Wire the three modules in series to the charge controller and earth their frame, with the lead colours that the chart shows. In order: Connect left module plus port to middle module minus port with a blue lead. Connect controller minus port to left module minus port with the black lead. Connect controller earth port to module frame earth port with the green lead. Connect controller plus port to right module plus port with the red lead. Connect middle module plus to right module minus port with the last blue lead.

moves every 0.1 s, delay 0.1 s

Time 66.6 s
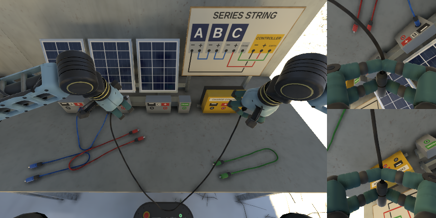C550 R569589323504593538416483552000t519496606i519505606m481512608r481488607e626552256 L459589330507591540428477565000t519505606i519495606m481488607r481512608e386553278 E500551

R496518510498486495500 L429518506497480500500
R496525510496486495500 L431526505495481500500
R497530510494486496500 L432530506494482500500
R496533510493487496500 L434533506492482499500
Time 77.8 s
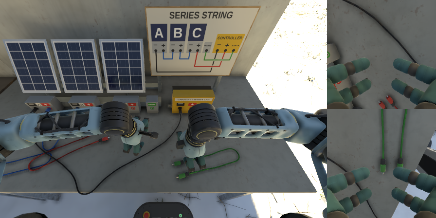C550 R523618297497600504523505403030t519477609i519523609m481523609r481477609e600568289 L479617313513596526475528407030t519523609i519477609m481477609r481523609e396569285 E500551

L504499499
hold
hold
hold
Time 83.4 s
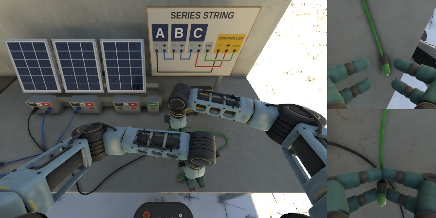C550 R515630328500600500522500402000t519495607i519505607m481512607r481488607e584571296 L525633285500600500525500403030t519523609i519477609m481477609r481523609e449587294 E500551

hold
hold
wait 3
R499499498
hold
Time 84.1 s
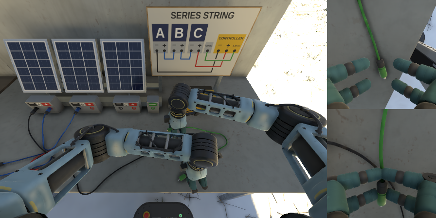C550 R515630328500600500522501402000t519495607i519505607m481512607r481488607e585571296 L526634284500600500526500403030t519523609i519477609m481477609r481523609e451588293 E500551

hold
R499500499
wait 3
L498504500500494500500
L497510500500488500500
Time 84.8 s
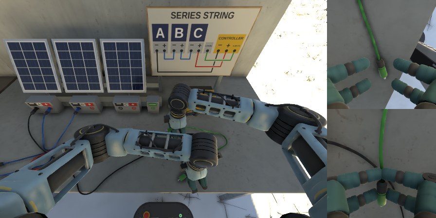C550 R515630327500600500522500402000t519495607i519505607m481512607r481488607e584571296 L526634284500600500526500403030t519523609i519477609m481477609r481523609e451588293 E500551

L497515500500483501500
L497517501500482501500i500501500
L497516500500485500500t500497498i500506497m500505497r500495497
L497516500501490500500t500499500i500501500m500501500r500499500
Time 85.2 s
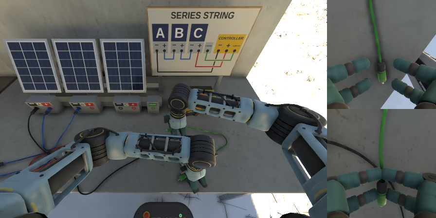C550 R515630327500600500522500402000t519495607i519505607m481512607r481488607e584571296 L525638285499600500542500409030t519523609i519477609m481477609r481523609e450591291 E500551

L498516499501495500500t500495498i500507497m500507497r500493497
L499515499t500501501i500500501m500499501r500501501
L499510499500499499500t500497499i500505498m500505498r500495498
Lt500501502i500497502m500498502r500502502
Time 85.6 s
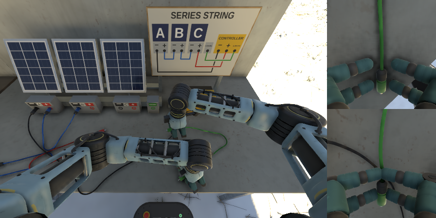C550 R515630327500600500522500402000t519495607i519505607m481512607r481488607e585571296 L525644285499600500551501414022t519520608i519482608m481481607r481519607e449594289 E500551

Lt500501501
Lt500497502i500503502m500503502r500497502
Lt500496501i500504501
Lm500504501r500496501
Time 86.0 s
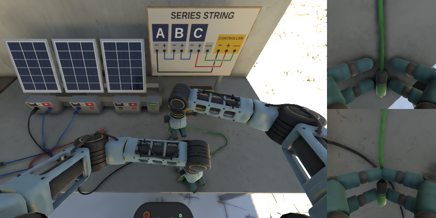C550 R515630327500600501522501402000t519495607i519505607m481512607r481488607e585571297 L525645285500600500551500414022t519520609i519481609m481481608r481519608e449594289 E500551

Lt500495500i500505500m500505500r500495500
Lt500495500i500505500m500505500r500495500
Lt500495500i500505500m500499500r500501500
Lt500495500i500505500m500499500r500501500
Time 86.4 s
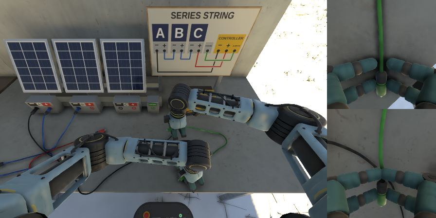C550 R515630327500600500522501402000t519495607i519505607m481512607r481488607e584571297 L525645285500600500551500414010t519513609i519487609m481486609r481514609e449594289 E500551

Lt500495500i500505500
Lt500496501i500504501
Lt500495500i500505500
Lt500496497i500506496m500506497r500494497
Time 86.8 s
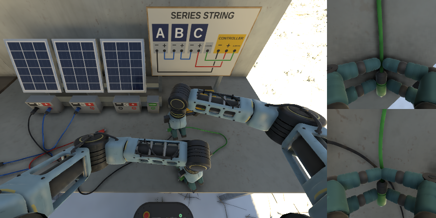C550 R515630327500600500522501402000t519495607i519505607m481512607r481488607e584571297 L525645285500600500551500414001t519509609i519491609m481485609r481515609e449594289 E500551

Lt500489490i500517485m500518487r500482487
Lt500483482i500524472m500524475r500475475
Lt500482481i500525470m500524473r500475472
L500499499t500483483r500476473
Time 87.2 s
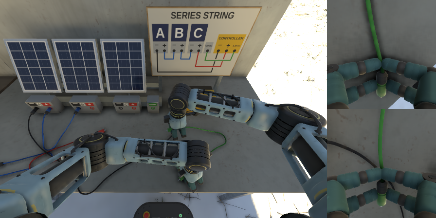C550 R515630327500600500522500402000t519495607i519505607m481512607r481488607e584571296 L525645285500600500551500414000t519507608i519492608m481488608r481513608e449594289 E500551

L500489499t500485485i500522474e502494505
Ri500479475 L500478499
L500470499
L500471499
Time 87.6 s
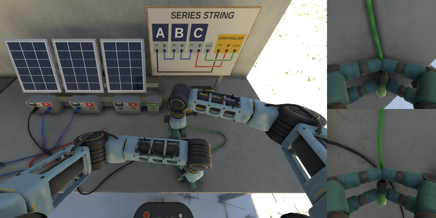C550 R515630327500600500522501402000t519495607i519505607m481512607r481488607e584571296 L525642285500600500551500414000t519505606i519495607m481488607r481512608e449593290 E500551

L499480499i500522475
hold
L499498499500500501500
hold
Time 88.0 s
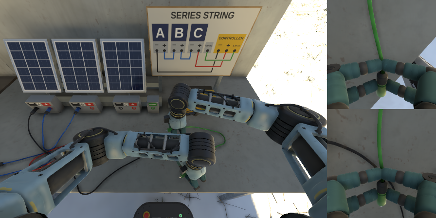C550 R515630327500600500522501402000t519495607i519505607m481512607r481488607e584571296 L525634285500600500551500414000t519505606i519495606m481488607r481512608e450591292 E500551

hold
hold
R504491501501504500500 L495490501501504499500
R508481505502508500500 L491479503501509498500e489484512
